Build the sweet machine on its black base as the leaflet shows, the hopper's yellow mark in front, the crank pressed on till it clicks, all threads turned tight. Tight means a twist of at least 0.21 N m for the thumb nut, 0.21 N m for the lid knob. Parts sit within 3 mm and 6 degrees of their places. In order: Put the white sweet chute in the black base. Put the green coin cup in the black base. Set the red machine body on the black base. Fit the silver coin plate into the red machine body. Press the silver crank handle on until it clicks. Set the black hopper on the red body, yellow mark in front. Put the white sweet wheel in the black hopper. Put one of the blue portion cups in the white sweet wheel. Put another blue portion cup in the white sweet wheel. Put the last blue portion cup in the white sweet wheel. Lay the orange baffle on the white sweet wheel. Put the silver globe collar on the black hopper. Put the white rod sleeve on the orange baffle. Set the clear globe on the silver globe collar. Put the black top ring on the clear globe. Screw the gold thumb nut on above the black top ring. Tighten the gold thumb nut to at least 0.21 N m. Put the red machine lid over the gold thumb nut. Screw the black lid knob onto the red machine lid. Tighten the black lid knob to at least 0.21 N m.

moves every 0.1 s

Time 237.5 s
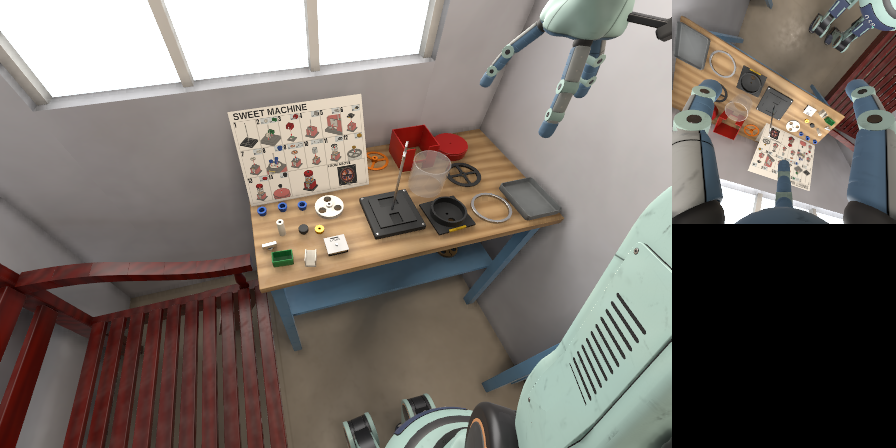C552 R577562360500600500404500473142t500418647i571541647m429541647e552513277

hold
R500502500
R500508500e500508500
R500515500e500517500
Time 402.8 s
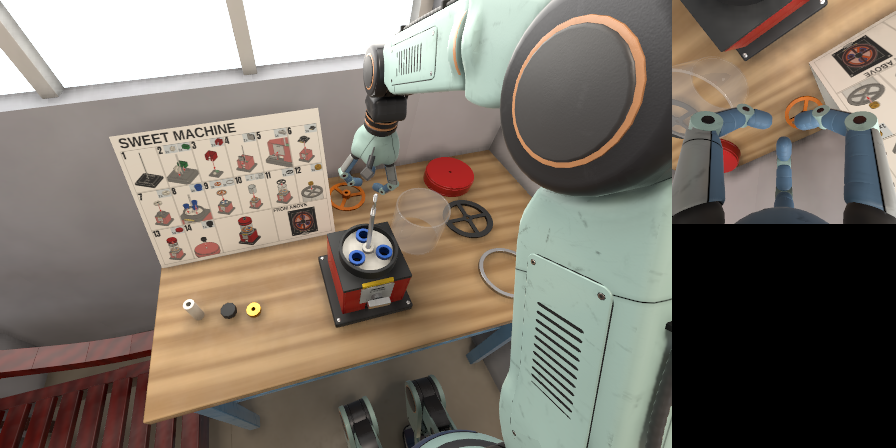C552 R517620372494600506431492572027t500478633i518511632m481511633e539521289

R499523518501501500500t500502500i500499500m501500500
R499523517501501500500t500502499i496498498m504498498
R499523516501501501500t500500501i501501501m499501501
R498524515502501501500i501501501
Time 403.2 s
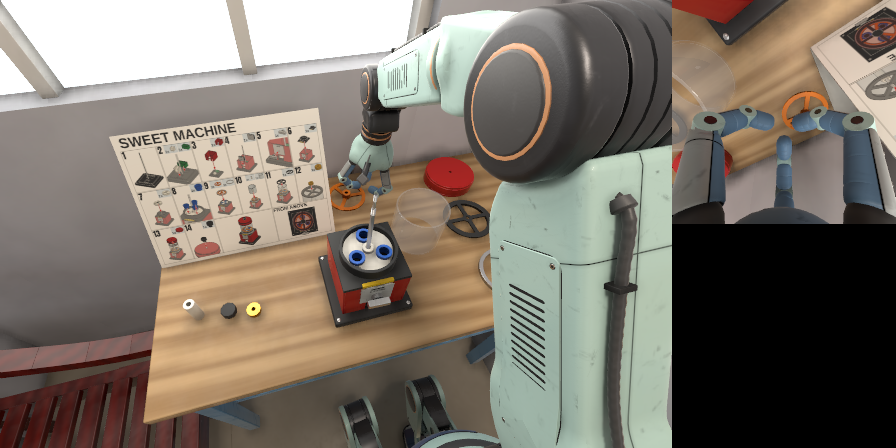C552 R516630379494600507432491572023t500479632i517510632m483510632e538527298

R498525515m498501501
R497524515501501501500
R497525514
R497525513
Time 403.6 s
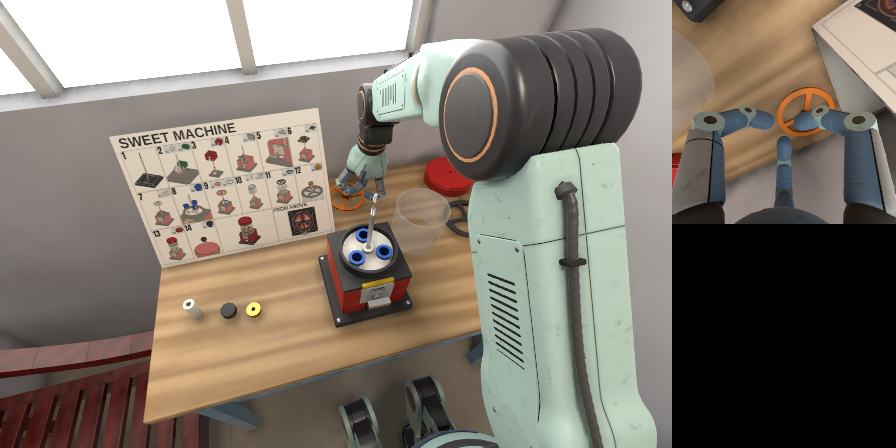C552 R515641385493599508433489573026t500479633i518510633m482511632e536534305

R497524513501501500500
R497520511
R498516508501500501500
R499508505501500501500
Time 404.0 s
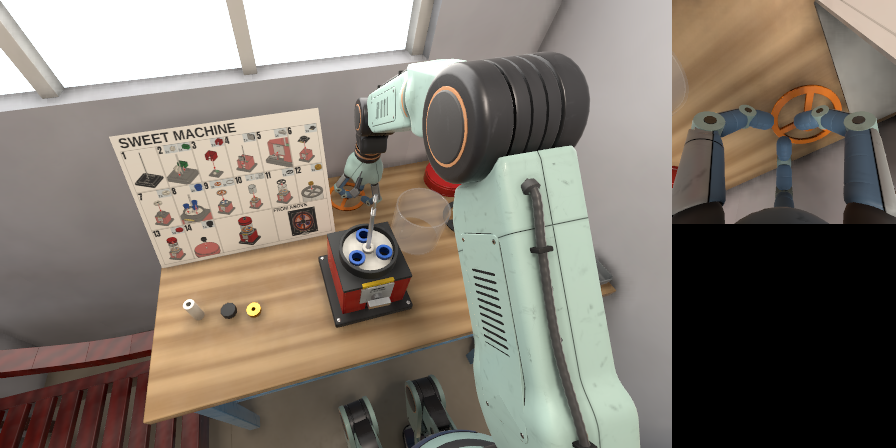C552 R514649390492599509433488573026t500479633i518511633m482511632e535541311

R500503501
hold
hold
hold
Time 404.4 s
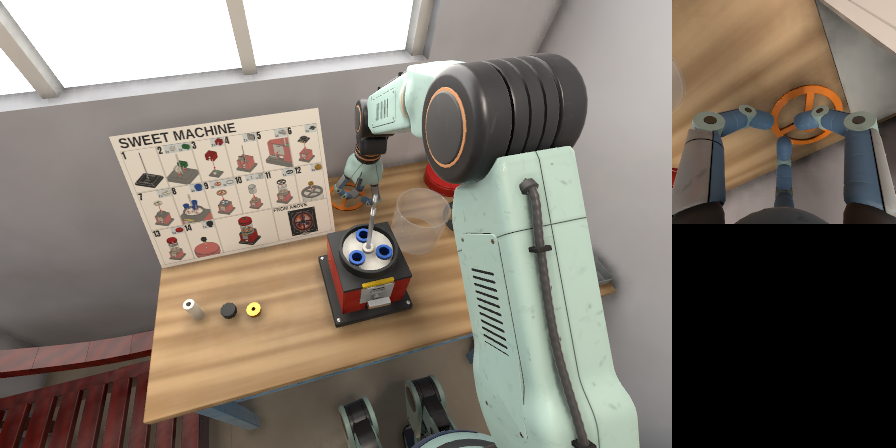C552 R514649390492599509433488573026t500479633i518511633m482511632e535541311

R499508500
R499515500
R499516500
R500514499
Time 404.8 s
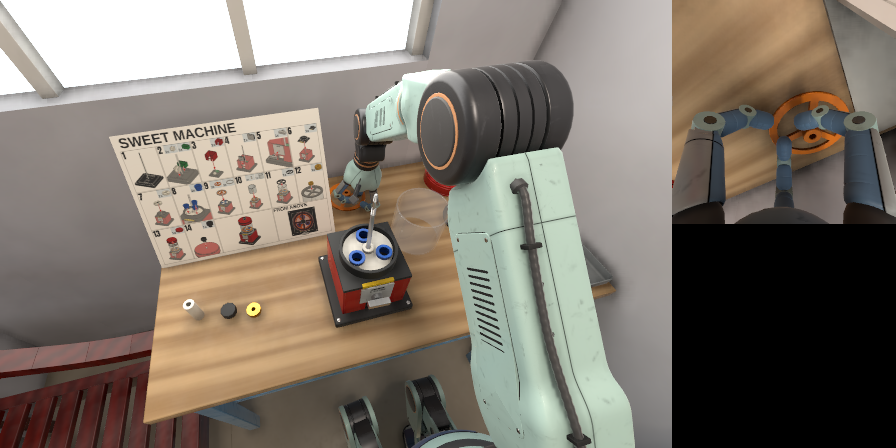C552 R514654390492599509433488573026t500479633i518511633m482511632e535543313

R500512499
R500508500t500506499i496497500m504498500
R500504500
R501502499t500505500i496497500m504497500
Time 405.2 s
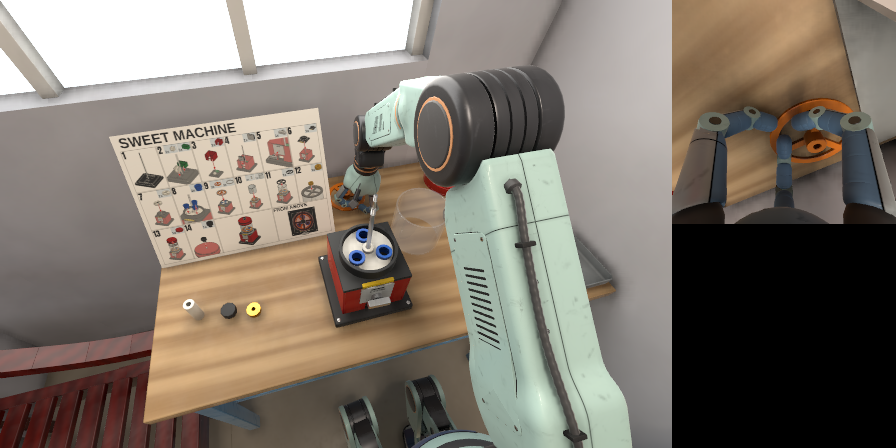C552 R514658390492599509433488573018t500484632i515509633m485509632e534545314

R502501499t500501500i495498500m504497500
R502501498t500498500i496497500m504497500
Ri496497500m504497500
Ri496497500m504497500
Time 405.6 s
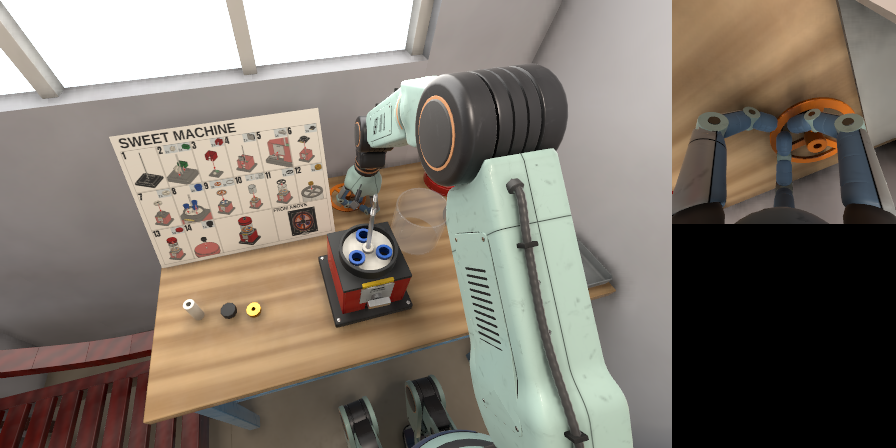C552 R514658389492599509433488573012t500483632i511507633m489506632e535544314

Ri496497500m504497500
Ri496497500m504497500
Ri496497500m504497500
Ri496497500m504497500
Rt500502499i497498497m503498497
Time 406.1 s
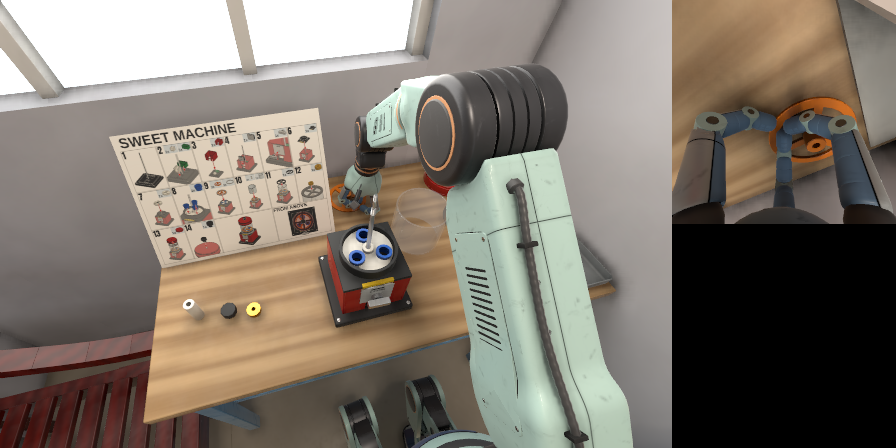C552 R514658389492599509433488573006t500482632i506504633m493504633e534544314

Rt500504499i496497496m504497496
Rt500505498i495497495m505497495
hold
Rt500505498i494496496m506496496
R500501500t500506498i493496495m507496495
hold
Rt500507497i492495494m508495494
Ri491494493m509494493
R500499500
R501490498t500508496i490493492m510493492
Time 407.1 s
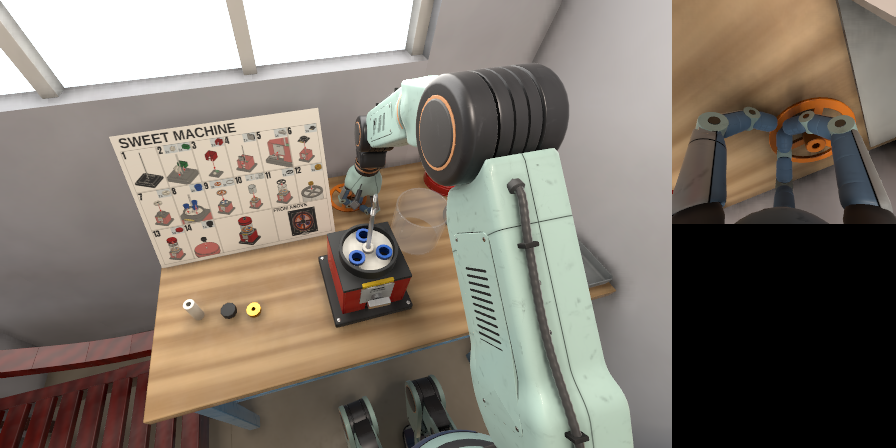C552 R514657389492599509433488573006t500483633i506504633m493505633e535544314

R503479495t500509495i489493491m511493491
R507466488t500509494i489493490m512493490
R510459481t500510494i489493490m511493490
R512455478500499500500i488492489m512492490
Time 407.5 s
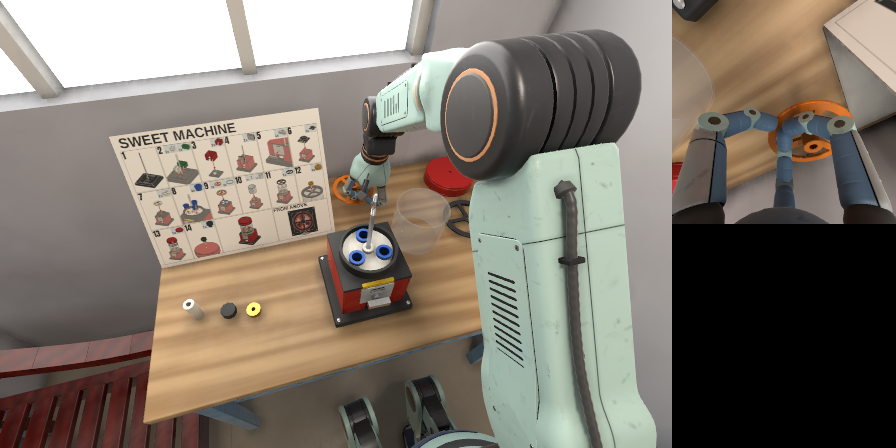C552 R518642383492599510433487573004t500483633i505504633m494504632e537535306

R512453476t500511493i488492488m512492489
R510454476m513492489
R508454475
R507454474500499501500
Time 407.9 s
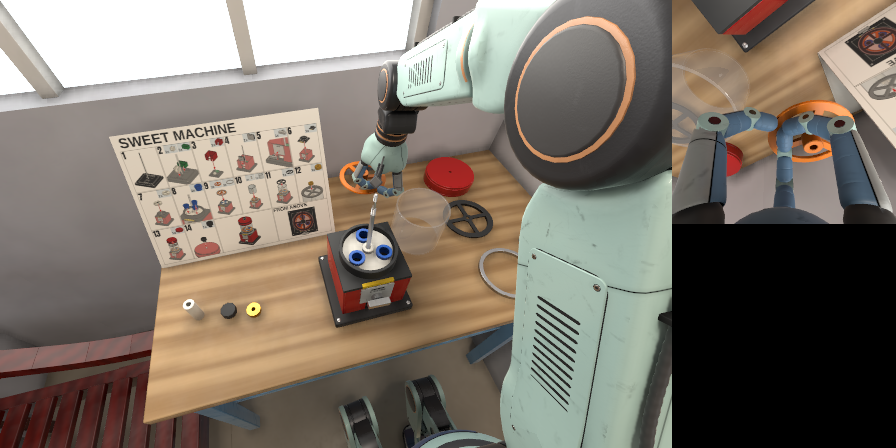C552 R522624373492599510433487573004t500483633i505504633m494504632e540522290

R507454473
R506454472
R504456471
R503457470
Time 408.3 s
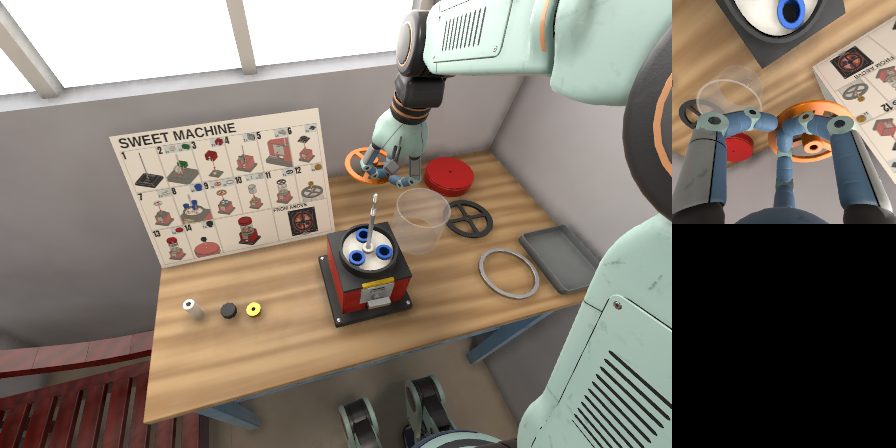C552 R524602360491599511432486572004t500483633i505504633m494504632e544513273

R502458468
R500460465500499500500
R498462463
R497467459
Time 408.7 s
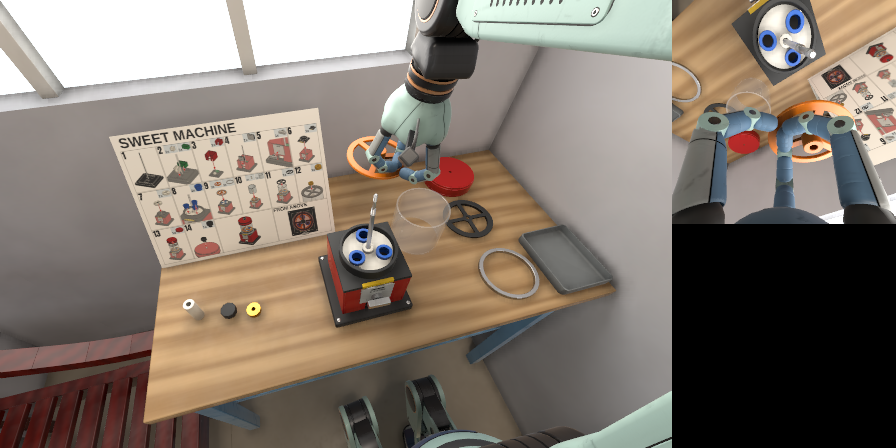C552 R524585344491599511432485572004t500483633i505504633m494504632e547509255

R496475456
R495486456499499501500
R495496459
R496502469
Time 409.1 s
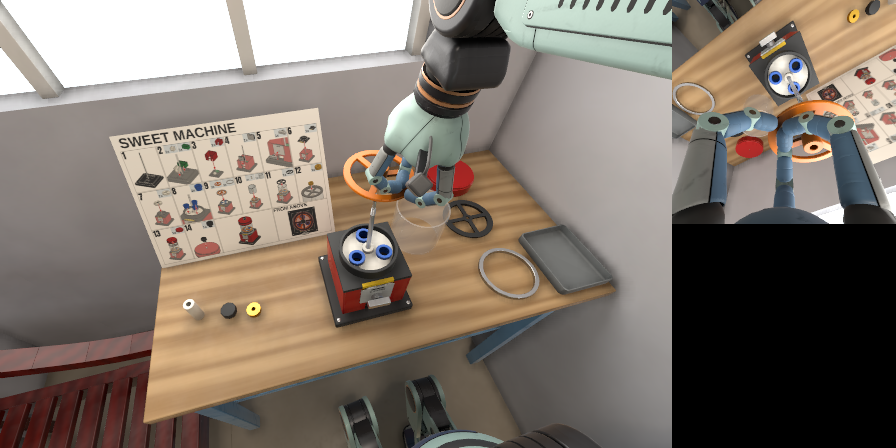C552 R522580328490599511431485571004t500483633i505504633m494504632e552508237

R497504481
R498503492
R499502498
hold
R500500500
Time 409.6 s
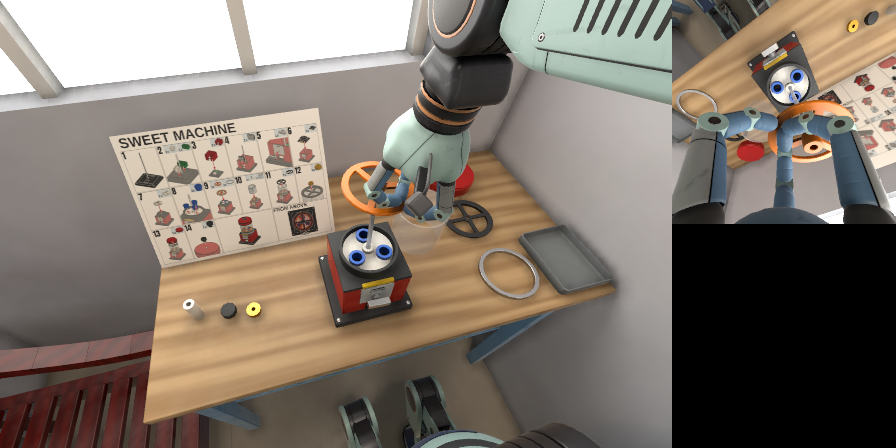C552 R521581323490599510431485571004t500483633i505504633m494504632e554508233

hold
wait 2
R500501500500499499500
R500503500500497496500
R499504501499496495500
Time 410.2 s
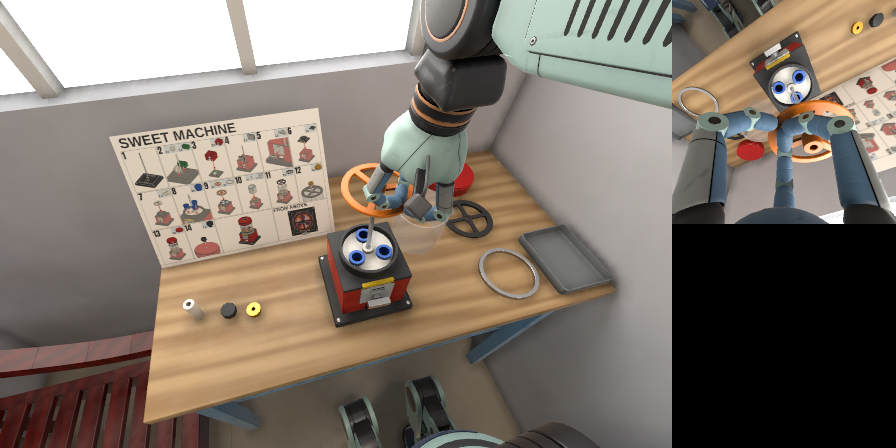C552 R521582323493599510429488569004t500483633i505504633m494504632e555508234

R500505501499497497500
R500506500
R500506499500499499500
R500505500
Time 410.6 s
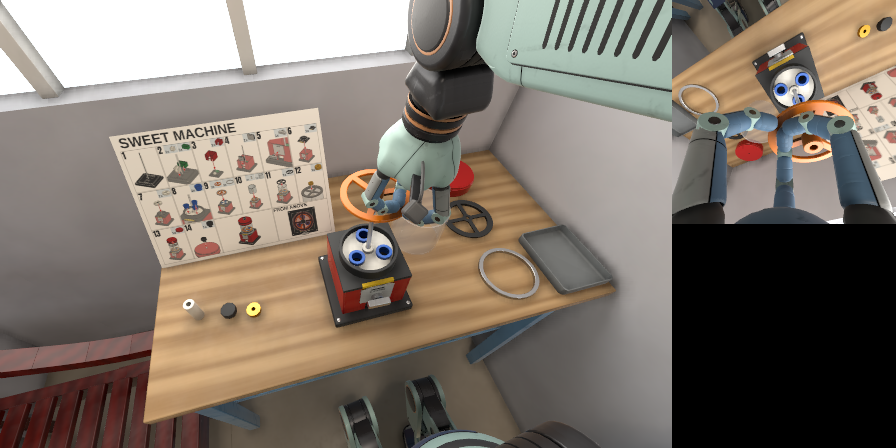C552 R521585323495599509427490567004t500483633i505504633m494504632e555508236

R500505500500499499500
R500506500500499499500
R500506500500499499500
R500506500500499499500
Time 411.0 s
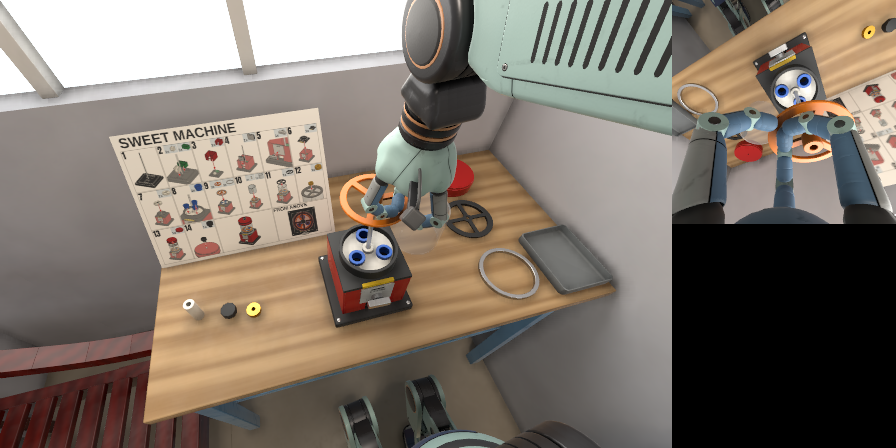C552 R521587323497600509426491566004t500483633i505504633m494504632e555508237

R500506500500499499500
R500505500
R500505500
R500506500
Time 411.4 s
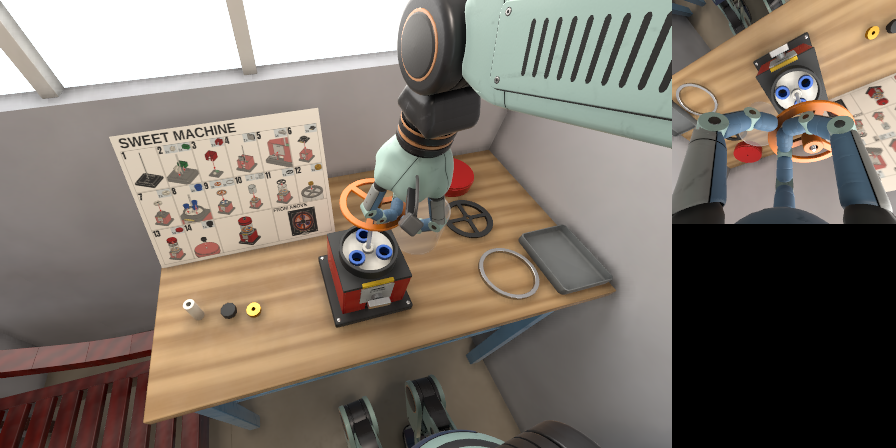C552 R521589323497600509425492566004t500483633i505504633m494504632e554508237

R500506500
R500506500
R500505500
R500505500
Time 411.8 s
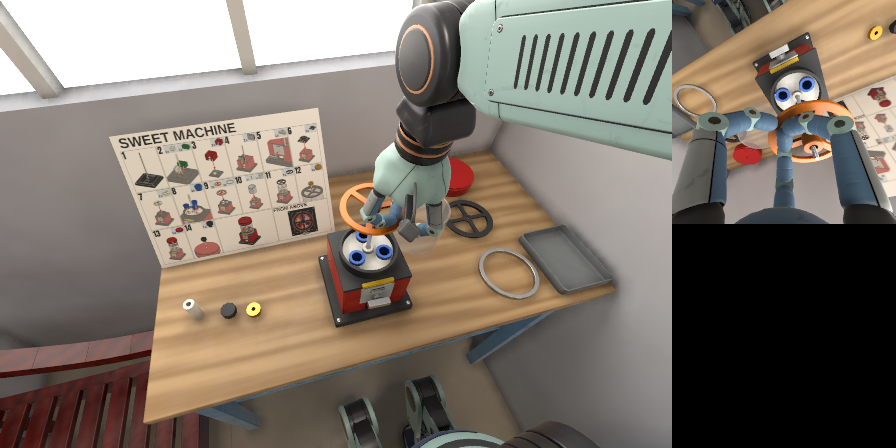C552 R521592323497600509425492566004t500483633i505504633m494504632e554508238

R500506500
R500506500
R500505500
R500505499
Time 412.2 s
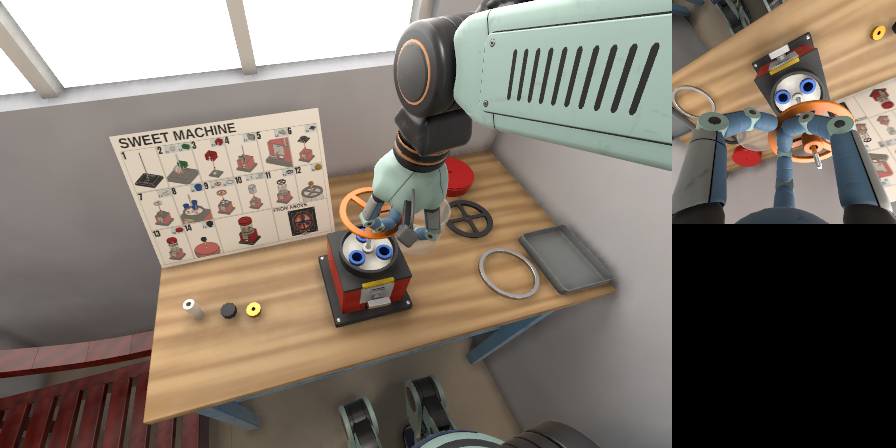C552 R521594323497600509425492566004t500483633i505504633m494504632e554507239

R500506500
R500506500
R500505500
hold
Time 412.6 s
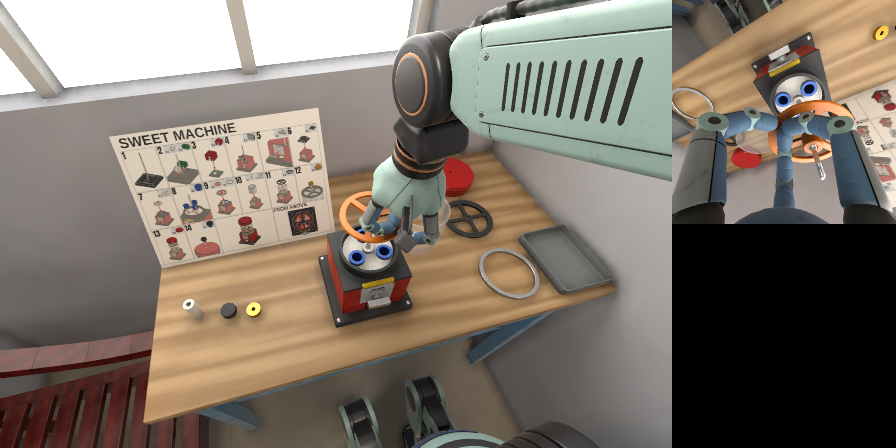C552 R521597323497600509425492566004t500483633i505504633m494504632e554507239

hold
hold
R500507500
R500514500
R500517501
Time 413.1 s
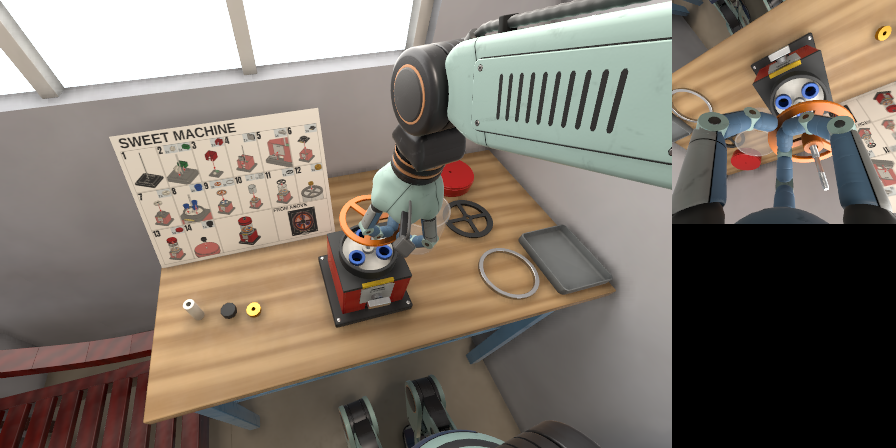C552 R521600323497600509425492566004t500483633i505504633m494504632e553507240

R500517500
R500517500
R500517500
R500517500
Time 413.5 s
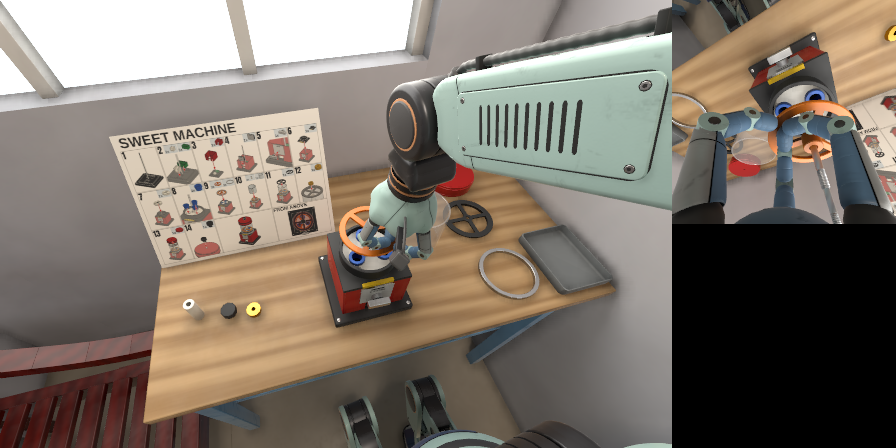C552 R521607323497600509425492566004t500483633i505504633m494504632e552507243

R500517500
R500517500
R500516500
R500514499
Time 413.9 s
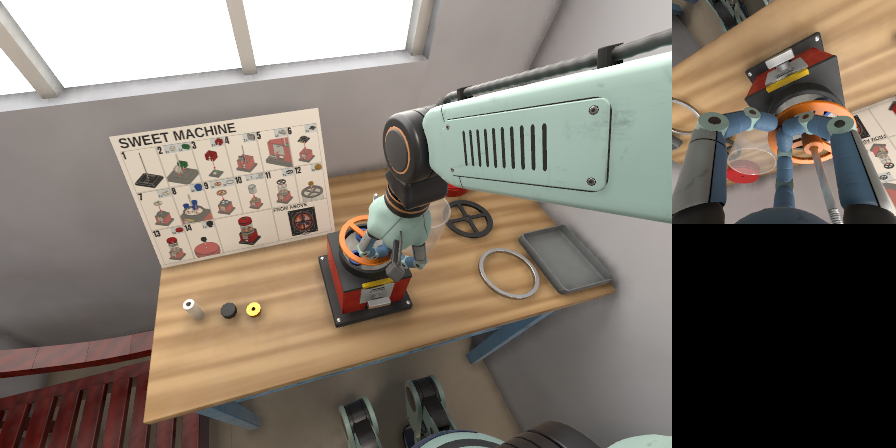C552 R521615323497600509425492566004t500483633i505504633m494504632e551508247

R500509500
R500504500
hold
hold
R500501500
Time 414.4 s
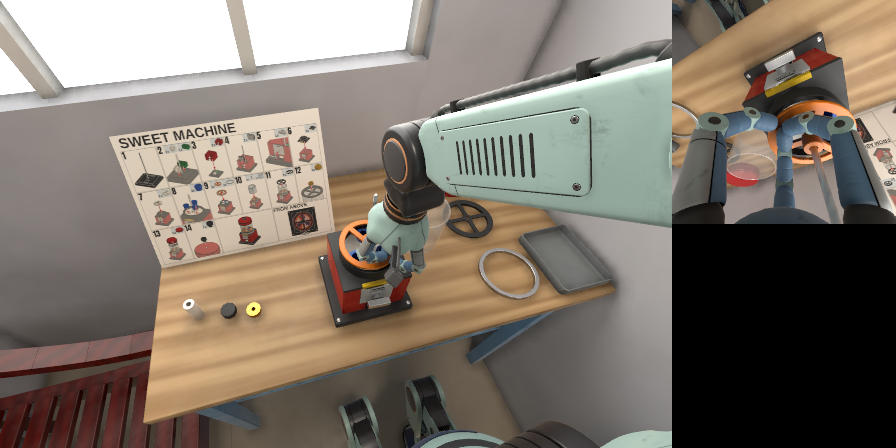C552 R521617322497600509425492566004t500483633i505504633m494504632e550508248

R500503500
R500505500
R500505500
R500504500
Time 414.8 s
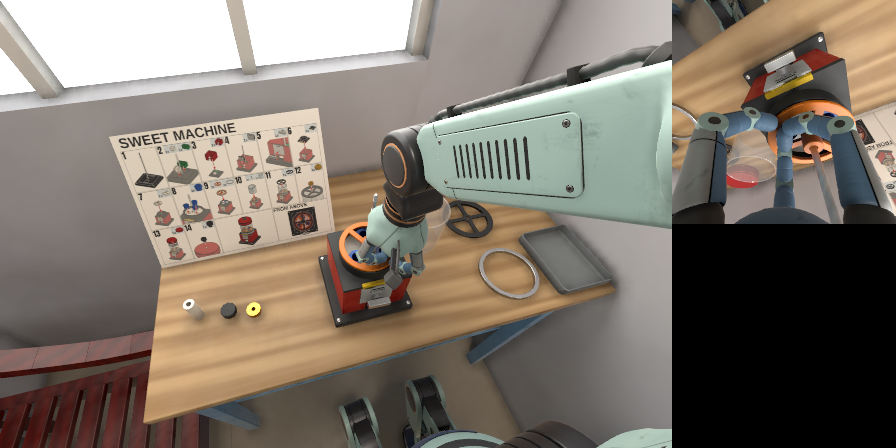C552 R521619322497600509425492566004t500483633i505504633m494504632e550508249

R500500500m512492489
hold
hold
hold
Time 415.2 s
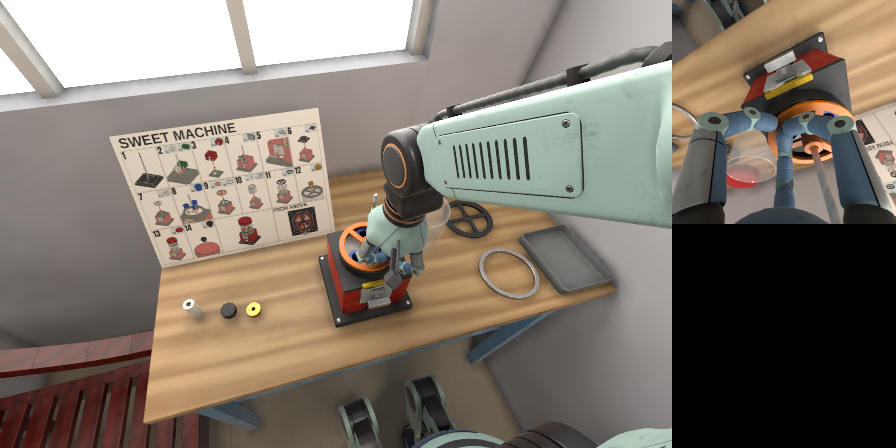C552 R521619322497600509425492566004t500483633i505504633m495504632e550508249

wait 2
Rt500508495i490493492m509494492
Rt500503499i496498498m503498498
Rt500499500i501500500m499500500
Rt500497500i503502500m497502500
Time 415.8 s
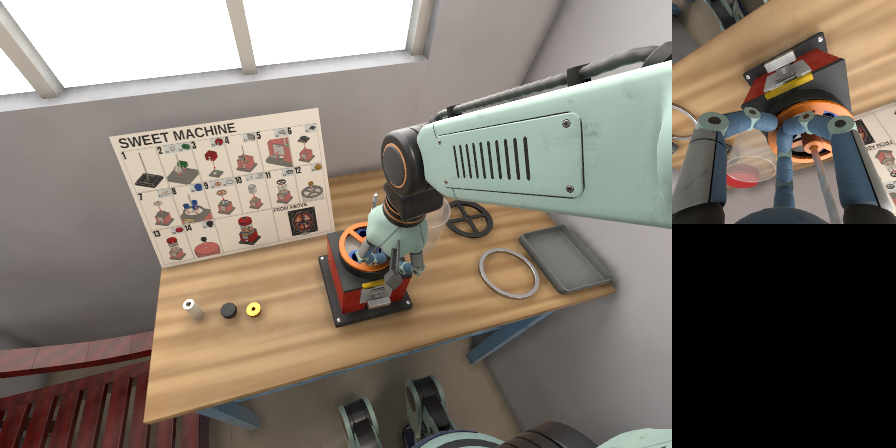C552 R521619322497600509425492566005t500483633i506504633m494504633e550508249

Rt500494500i504503500m496503500
Rt500493500i510506500m490506500
Rt500499500i509505500
Rm493503500
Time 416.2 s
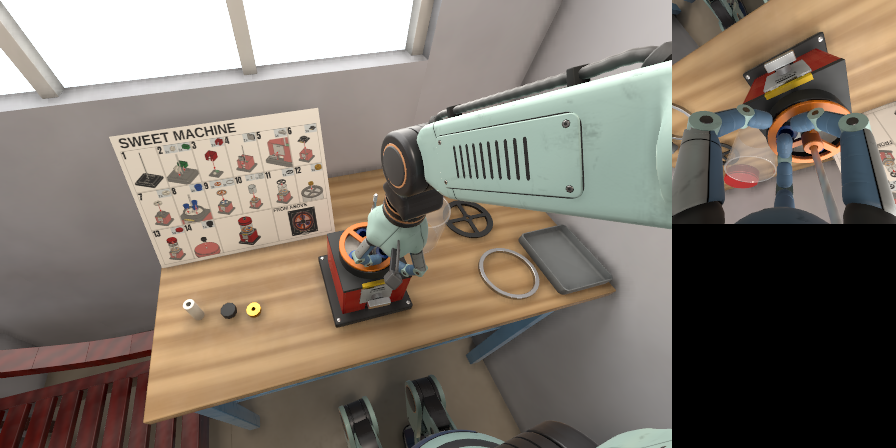C552 R521619322497600509425492566022t500478633i515510633m485510633e550508249

hold
Ri502500500
R500498500
R501489499
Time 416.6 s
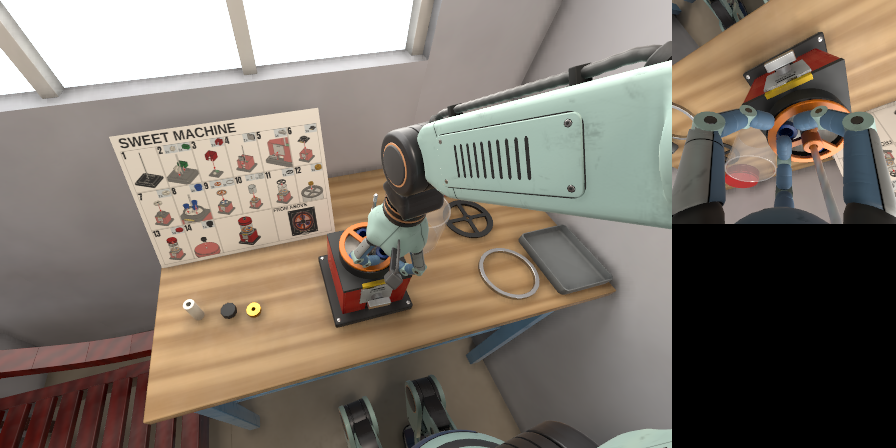C552 R521618322497600509425492566024t500479633i517510633m483510633e550508249

R505481499t500497500i503501500m497501500
R521487500499499499500
R536498502499498499500t500498500
R544509504499498499500m499501500
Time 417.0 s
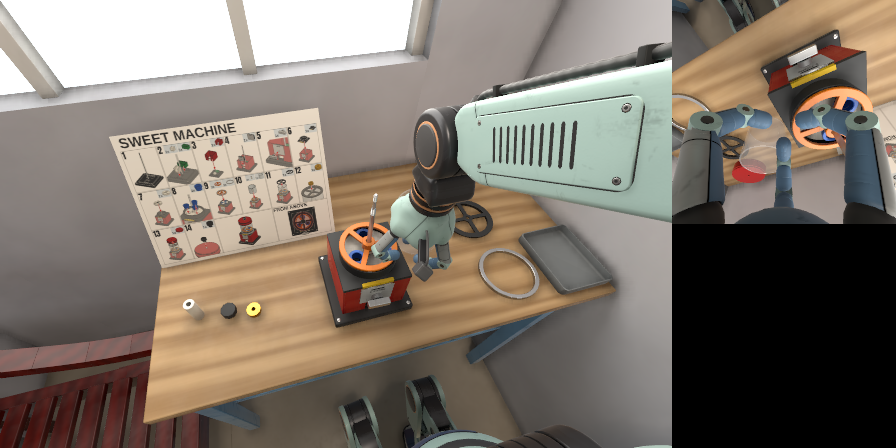C552 R532614323497600508424493564029t500477633i520511633m480511633e550508244

R546516505499497499500
R546521507499497499500
R545524508499497499500
R544526507499496498500
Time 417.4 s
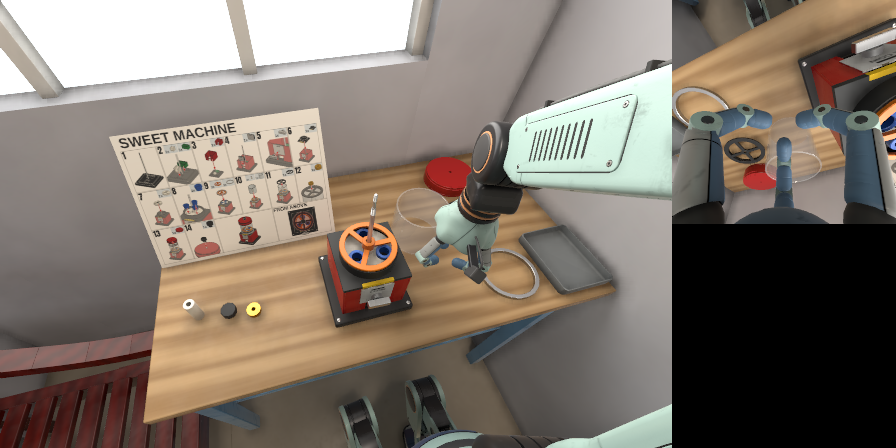C552 R552623325497600506421494561030t500477633i520511633m480512633e545508251

R542527506499496498500
R541528506498496498500
R542529505498496498500
R541530505499495498500
